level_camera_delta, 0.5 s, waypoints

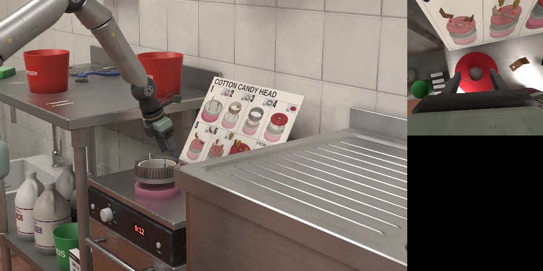R -111 597 2048, 32 93 20, 52 0 -85, 68. Base. Camera 661, 0 26 97, 100 1 0

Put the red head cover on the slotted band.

R497542497500508499500
